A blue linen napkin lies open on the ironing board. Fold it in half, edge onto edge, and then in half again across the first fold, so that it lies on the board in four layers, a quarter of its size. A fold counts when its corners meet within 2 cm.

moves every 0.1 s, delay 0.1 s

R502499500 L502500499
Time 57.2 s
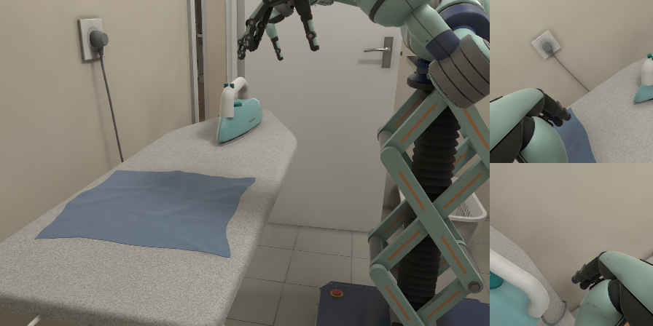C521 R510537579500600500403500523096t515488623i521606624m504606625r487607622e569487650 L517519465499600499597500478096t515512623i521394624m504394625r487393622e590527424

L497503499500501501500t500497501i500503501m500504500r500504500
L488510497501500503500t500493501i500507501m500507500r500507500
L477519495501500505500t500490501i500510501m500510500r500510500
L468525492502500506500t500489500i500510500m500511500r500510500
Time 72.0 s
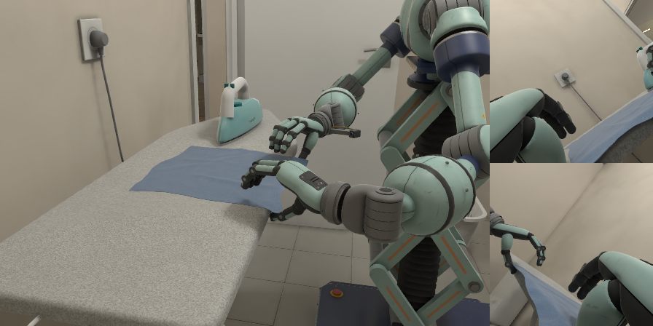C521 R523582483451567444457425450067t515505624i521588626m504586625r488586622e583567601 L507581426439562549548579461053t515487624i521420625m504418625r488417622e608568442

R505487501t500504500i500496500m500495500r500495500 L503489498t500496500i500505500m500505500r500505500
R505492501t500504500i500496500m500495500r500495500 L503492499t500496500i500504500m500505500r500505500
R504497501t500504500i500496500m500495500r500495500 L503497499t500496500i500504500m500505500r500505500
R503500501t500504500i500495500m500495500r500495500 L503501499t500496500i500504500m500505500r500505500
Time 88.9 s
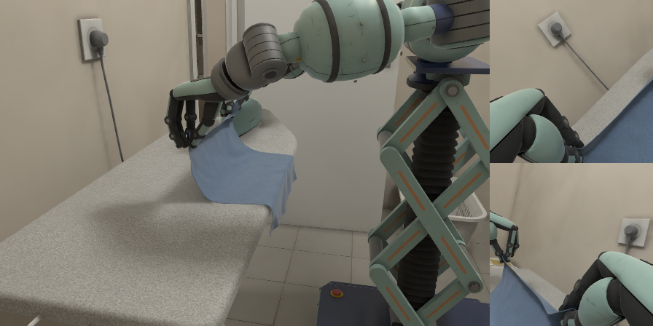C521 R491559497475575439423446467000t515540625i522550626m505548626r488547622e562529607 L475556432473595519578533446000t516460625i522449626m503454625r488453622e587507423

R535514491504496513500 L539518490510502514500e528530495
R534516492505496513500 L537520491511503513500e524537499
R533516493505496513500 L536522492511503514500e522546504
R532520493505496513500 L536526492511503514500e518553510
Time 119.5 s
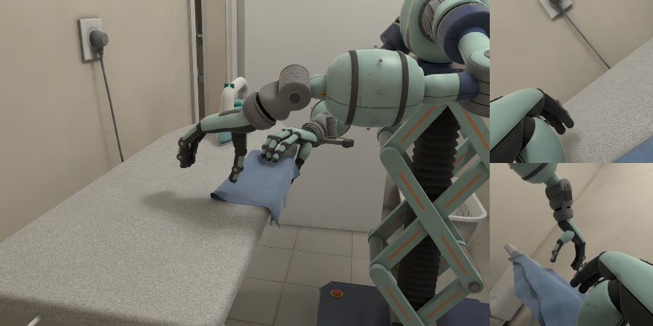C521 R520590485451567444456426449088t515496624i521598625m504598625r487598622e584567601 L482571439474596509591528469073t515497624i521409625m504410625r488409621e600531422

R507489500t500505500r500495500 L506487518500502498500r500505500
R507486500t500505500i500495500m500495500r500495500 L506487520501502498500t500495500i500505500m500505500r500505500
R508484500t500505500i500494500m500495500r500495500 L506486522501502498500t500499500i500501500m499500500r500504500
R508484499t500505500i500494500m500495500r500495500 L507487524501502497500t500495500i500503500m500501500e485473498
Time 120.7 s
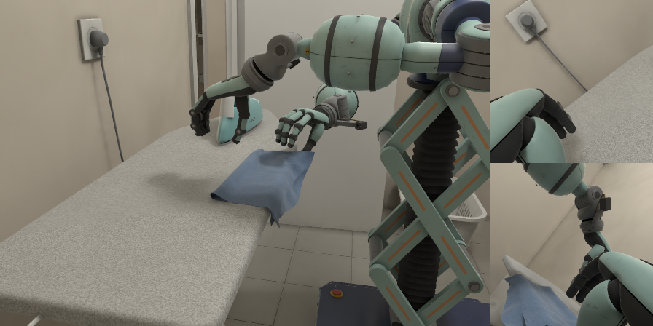C521 R526578482451567444456426449052t515512624i521578625m504580625r487580621e578561602 L486561464484598510591518463054t515487624i521419625m504417625r488417621e595520421

R502502501t500504500i500495500m500495500r500495500 L511500523500501497500t500501500m501500500
R503502501t500504500i500495500m500495500r500495500 L512501522500502498500
R503501502t500504500i500495500m500495500r500495500 L513501520500502498500e479456507
R503501502t500504500i500495500m500495500r500495500 L514502520500501497500e479455509
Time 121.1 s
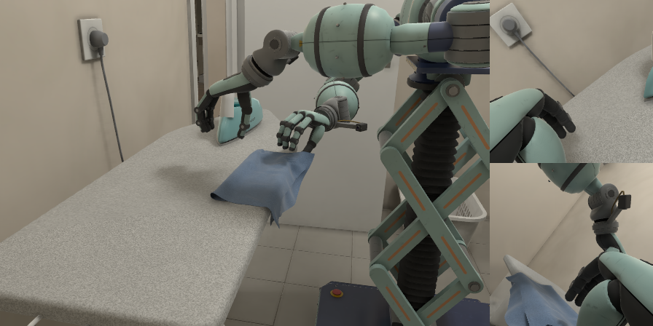C521 R527579482451567444456426449041t515517624i521572625m504574625r487574622e579562602 L487562474489599510591514462057t515489624i521417625m504417625r488417621e591511421

R503502502t500505500i500495500m500495500r500495500 L513504520501501497500e475455512
R503502502t500505500i500495500m500495500r500495500 L512504520500502497500e474455514
R503502502t500505500i500495500m500495500r500495500 L512505520e473460516
R503502501t500505500i500495500m500495500r500495500 L512506520500501498500e473463517
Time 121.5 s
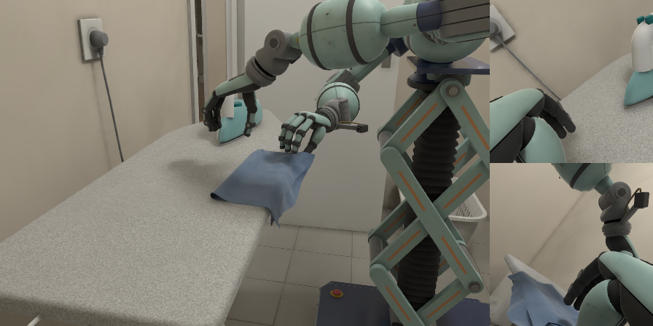C521 R527580483451567444456426449030t515522624i521565625m504568625r487568622e580563603 L491564484493599510591511460057t515489624i521417625m504417625r488417621e586501423

R503502501t500505500i500495500m500495500r500495500 L512507519501501497500
R503501501t500505500i500495500m500495500r500495500 L511506517500502497500
R502502502t500505500i500495500m500495500r500495500 L510505515
R502501502t500505500i500495500m500495500r500495500 L509504513500501499500
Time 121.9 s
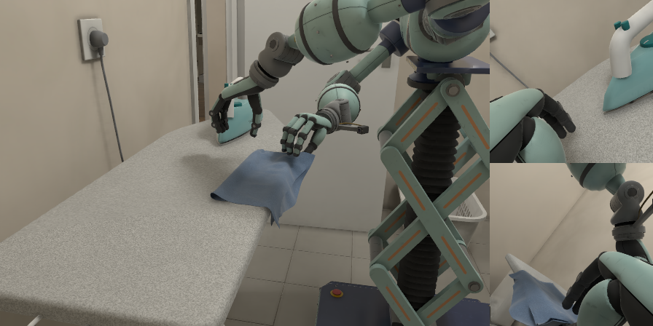C521 R528581484451567444456426449018t515528624i521559625m504561625r487561622e581564604 L494567493497599510590507457057t515489624i521417625m504417625r488417621e580493427

R503501502t500505500i500495500m500495500r500495500 L508504510500501498500
R503502501t500505500i500494500m500495500r500495500 L508503508
R503502501t500505500i500494500m500495500r500495500 L505501504
R503501502t500505500i500494499m500494500r500495500 L504500500
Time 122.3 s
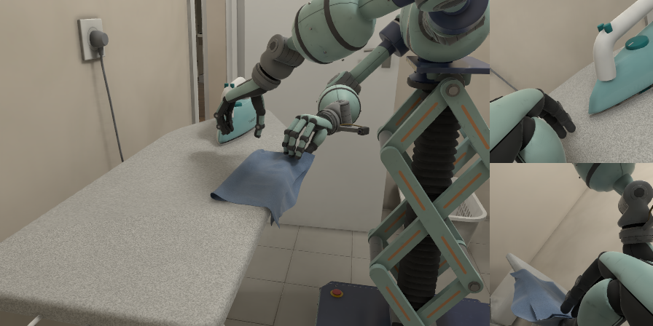C521 R529582484451567444456426449006t515534625i521553626m504555626r487555622e581565604 L497569498499600510590505456057t515489624i521417625m504417625r488417621e577490429

R503501501t500506500m500494500r500495500
Rt500506500i500497499m500494500r500495500
Rt500507499
R501499500t500508499i500498499m500498499
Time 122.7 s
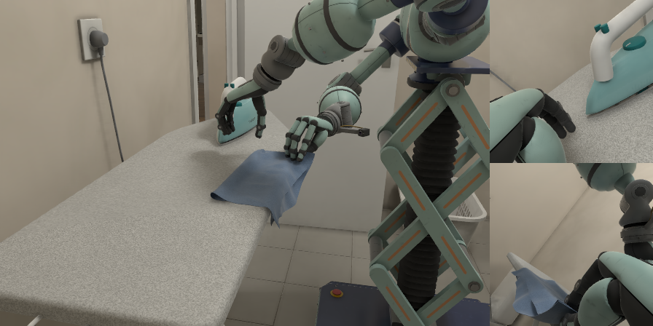C521 R529583485451567444456426449000t515537625i521550626m504549626r487549622e582566605 L497570498499600510590505456057t515489624i521417625m504417625r488417621e577491429

Rt501509497i499495498m500497498
Rt502514495i499493497m500496497
Rt502516494i499490496m500494497
hold
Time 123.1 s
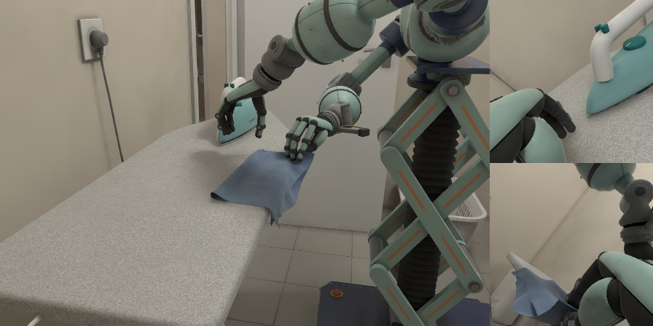C521 R529583485451567444456426449000t514538625i521550625m504549626r487547622e582566605 L497570498499599510590505456057t515489624i521417625m504417625r488417621e577491429

hold
Ri498491497
hold
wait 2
L507508499500501499500t500497500i500503500m500503500r500503500
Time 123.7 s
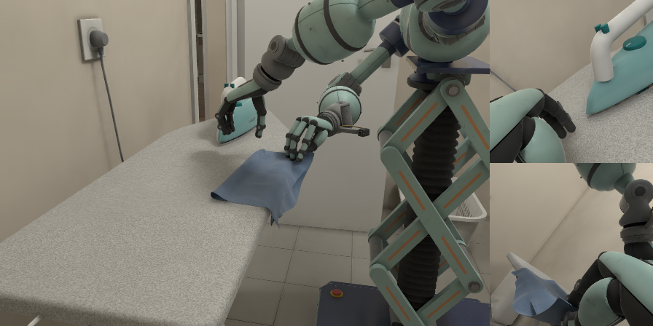C521 R529583485451567444456426449000t514539625i521550625m503548626r487547622e582566605 L497570498499599510590505456057t515489624i521417625m504417625r488417621e577491429

L512518500499502498500t500495500i500505500m500505500r500505500
L514522500499503497500i500505500m500505500r500505500
L514520499499503497500t500496500i500505500m500505500r500505500
L512515498499502498500t500496500i500505500m500505500r500505500
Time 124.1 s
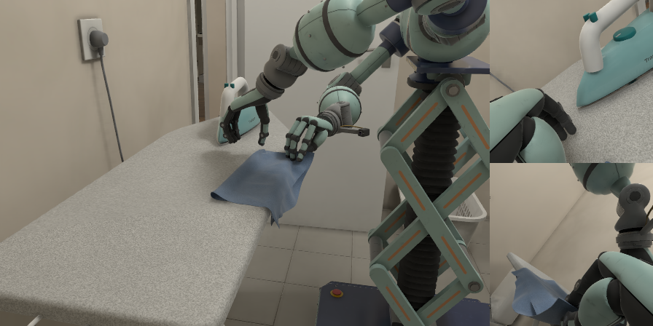C521 R529583485451567444456426449000t514539625i521550625m503548626r487547622e582566605 L500576499502600509589503454049t515485625i521422625m504421625r488421621e576492430

L511511498499501499500t500496500i500505500m500505500r500505500
L509507498499501499500t500496500i500505500m500505500r500505500
L508505497t500496500i500505500m500505500r500505500
L506502497t500496500i500505500m500505500r500505500
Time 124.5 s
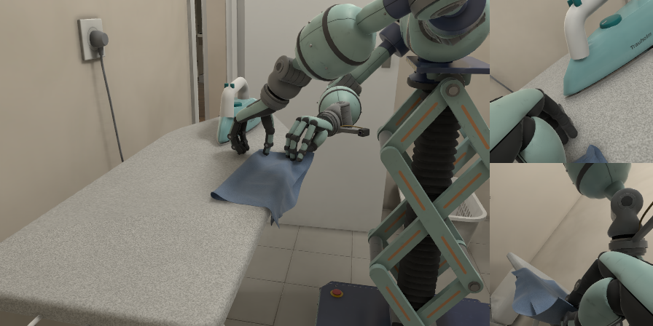C521 R529583485451567444456426449000t514539625i521550625m503548626r487547622e582566605 L503581499504600508587500452038t515481625i521428625m504428625r488427621e575493430

L506501496t500495500i500505500m500505500r500505500
L506501496t500495500i500505500m500505500r500505500
L506502496t500495500i500505500m500504500r500505500
L506502496t500495500i500505500m500504500r500505500
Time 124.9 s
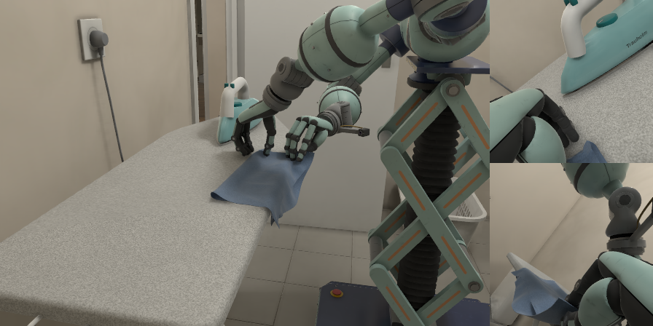C521 R529583485451567444456426449000t514539625i521550625m503548626r487547622e582566605 L505582498504600508587500451027t515476625i521434626m504433625r488433622e576494429

L506502495t501495500i500506500m500504501r500505500
L506503495t501495500i500506500m500504501r500505500
L506503495t501495500i500506500m499504500r500505500
L507504494t500495500i500506500m499505500r500505500
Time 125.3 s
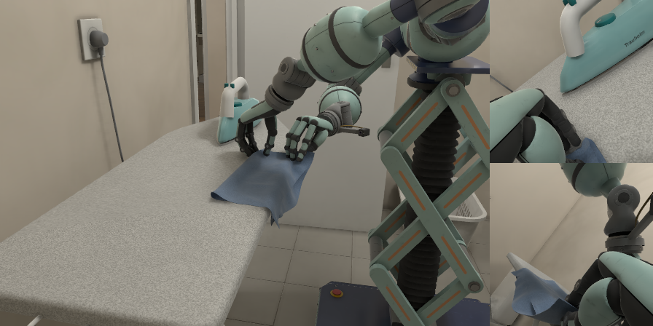C521 R529583485451567444456426449000t514539625i521550625m503548626r487547622e582566605 L506582498504600508587501451017t515471625i521441626m505437625r488440622e578495428

L507504494t501494500i500506500m500505500r500505500
L507504494t501495500i500506499m500504500r500505500
L506505494t501495500i500507499m500504501r500505500
Lt501495500m500504501r500505500
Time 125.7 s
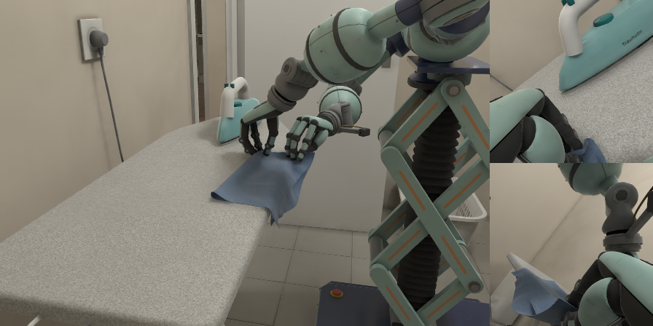C521 R529583485451567444456426449000t514539625i521550625m503548626r487547622e582566605 L507582497504600508587500451004t514464624i521448626m504443625r488446622e579496427

L505505495t501499500i500504499m500504500r500505500
Lm500505500r500504500
Lm500505500
Lt501500500m500505500
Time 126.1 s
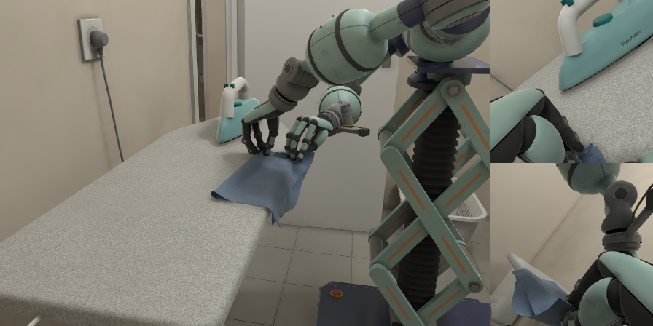C521 R529583485451567444456426449000t514539625i521550625m503548626r487547622e582566605 L508582497504600508587501451000t514463625i521450626m504448625r488452622e580497426

Lt501498500i500501500m500503501
Lt501493499i499504499m500500499
Lt502488497i499507498m500501499
R501499500 L504504495t502485495i499509496m501502498
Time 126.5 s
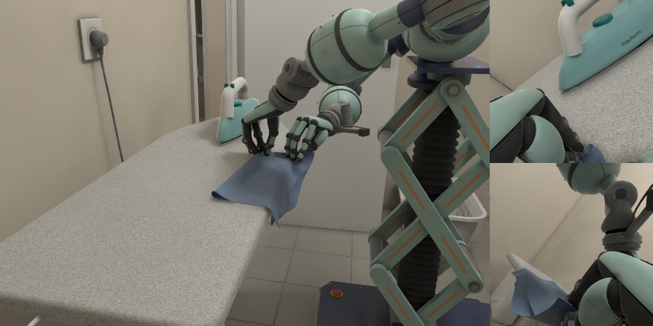C521 R529583485451567444456426449000t514539625i521550625m503548626r487547622e582566605 L508582497503600508587501451000t514464625i521450625m504451625r488453622e580497426

R500495500 L503497495
R499489500 L502489495
R498482500 L500478495e497489503
R497476501 L499470495e498487503
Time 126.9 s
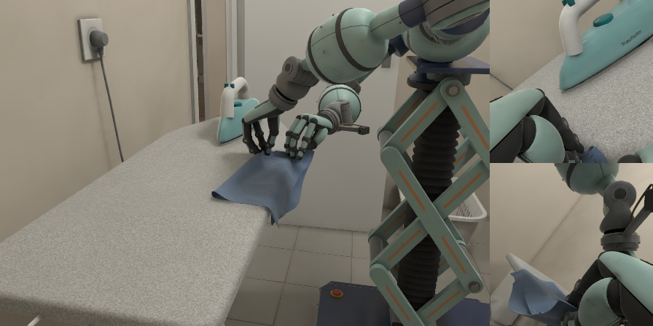C521 R529581485451567444456426449000t514539625i521550625m503548626r487547622e581565605 L508581496505600507587500451000t514463625i521452625m505450625r488453622e581497426

R496471501 L499467496500499500500
R495471501e484478504 L497468497
R497481501e489484503 L499479497
Re495493502
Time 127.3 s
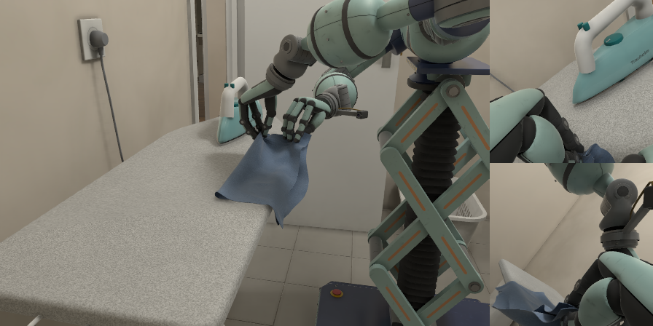C521 R527571486451567444456426449000t514539625i521550625m503548626r487547622e575558607 L506569496504600508588500452000t514463625i521453625m505450625r488453622e584496425

R501500500
hold
hold
hold
